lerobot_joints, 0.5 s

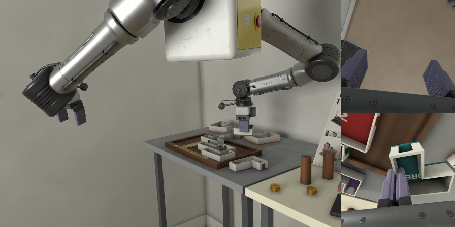R joints -59 16 32 126 -143 76 -19, 45 -451 107, 1 0 -100, 9 -100 0, 1. L joints 54 11 -61 77 56 -91 134, 561 1 233, 0 -16 -99, -98 18 -3, 94. Torso joints 686. Base. Camera -282 861 462, 45 -87 -20, -89 -44 -6
{"right_j1.pos": -59.5, "right_j2.pos": 16.4, "right_j3.pos": 32.3, "right_j4.pos": 126.5, "right_j5.pos": -143.2, "right_j6.pos": 76.1, "right_j7.pos": -19.5, "right_grip.pos": 1, "left_j1.pos": 53.7, "left_j2.pos": 10.6, "left_j3.pos": -61.5, "left_j4.pos": 76.6, "left_j5.pos": 55.8, "left_j6.pos": -90.9, "left_j7.pos": 133.6, "left_grip.pos": 100, "t1.pos": 686.3, "forward.pos": 0.0, "left.pos": 0.0, "turn_left.pos": 0.0}

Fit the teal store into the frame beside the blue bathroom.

{"right_j1.pos": -60.6, "right_j2.pos": 31.4, "right_j3.pos": 25.6, "right_j4.pos": 124.2, "right_j5.pos": -140.0, "right_j6.pos": 71.0, "right_j7.pos": -41.8, "right_grip.pos": 0, "left_j1.pos": 53.7, "left_j2.pos": 10.6, "left_j3.pos": -61.5, "left_j4.pos": 76.6, "left_j5.pos": 55.8, "left_j6.pos": -90.9, "left_j7.pos": 133.6, "left_grip.pos": 100, "t1.pos": 686.6, "forward.pos": 0.0, "left.pos": -0.2, "turn_left.pos": 0.0}
